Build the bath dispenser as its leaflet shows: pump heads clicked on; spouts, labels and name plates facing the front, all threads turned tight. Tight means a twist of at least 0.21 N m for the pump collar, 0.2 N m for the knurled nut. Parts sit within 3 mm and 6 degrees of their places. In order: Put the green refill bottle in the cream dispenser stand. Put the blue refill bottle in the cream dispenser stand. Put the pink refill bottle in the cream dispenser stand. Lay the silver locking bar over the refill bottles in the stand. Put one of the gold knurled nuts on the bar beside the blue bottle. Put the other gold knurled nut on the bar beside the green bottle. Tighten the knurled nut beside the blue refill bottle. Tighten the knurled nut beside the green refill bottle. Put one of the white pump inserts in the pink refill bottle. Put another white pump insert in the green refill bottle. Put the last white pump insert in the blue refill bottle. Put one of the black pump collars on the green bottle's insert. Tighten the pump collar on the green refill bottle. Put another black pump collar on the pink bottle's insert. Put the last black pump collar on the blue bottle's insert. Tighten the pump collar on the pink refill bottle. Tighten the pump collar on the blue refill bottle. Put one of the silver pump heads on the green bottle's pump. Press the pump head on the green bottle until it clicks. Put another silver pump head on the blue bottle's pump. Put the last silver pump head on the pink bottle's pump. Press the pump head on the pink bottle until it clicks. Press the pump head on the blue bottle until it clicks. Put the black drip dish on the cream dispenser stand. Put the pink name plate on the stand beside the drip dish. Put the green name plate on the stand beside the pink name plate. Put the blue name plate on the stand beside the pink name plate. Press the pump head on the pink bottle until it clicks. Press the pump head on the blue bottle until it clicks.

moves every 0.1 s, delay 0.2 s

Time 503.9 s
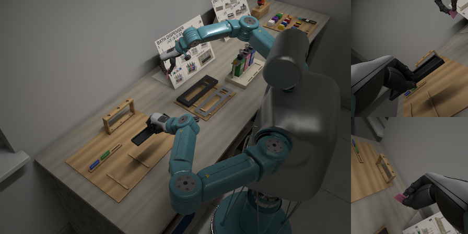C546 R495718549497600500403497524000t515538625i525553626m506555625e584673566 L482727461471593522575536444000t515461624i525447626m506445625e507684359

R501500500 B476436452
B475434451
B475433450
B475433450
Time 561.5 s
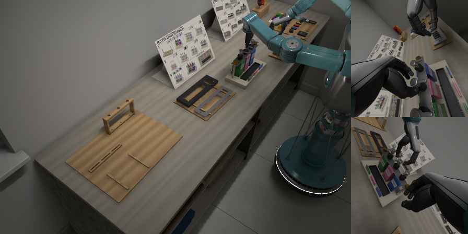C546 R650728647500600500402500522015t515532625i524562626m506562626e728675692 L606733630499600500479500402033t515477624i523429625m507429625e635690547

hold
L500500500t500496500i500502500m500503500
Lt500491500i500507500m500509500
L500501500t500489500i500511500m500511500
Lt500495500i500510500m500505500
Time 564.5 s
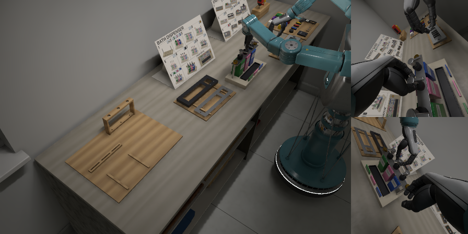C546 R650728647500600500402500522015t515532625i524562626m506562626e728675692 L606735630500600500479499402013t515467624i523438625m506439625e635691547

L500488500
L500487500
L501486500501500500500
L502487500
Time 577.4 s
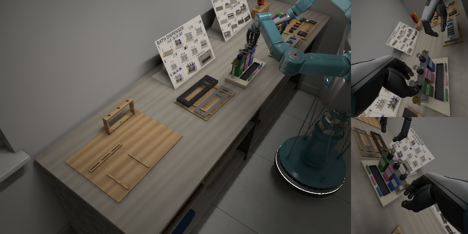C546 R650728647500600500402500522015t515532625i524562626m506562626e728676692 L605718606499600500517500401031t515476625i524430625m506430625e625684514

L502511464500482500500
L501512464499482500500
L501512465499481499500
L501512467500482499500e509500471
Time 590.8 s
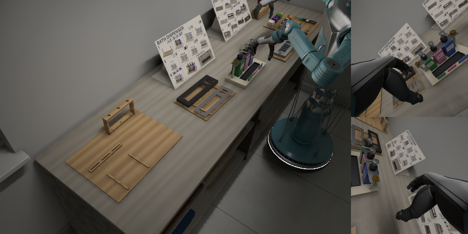C546 R638718687500600500400500502070t515504625i524589626m507589625e712674741 L614718579500600500581500442070t515496625i524411625m507411625e657683497

done
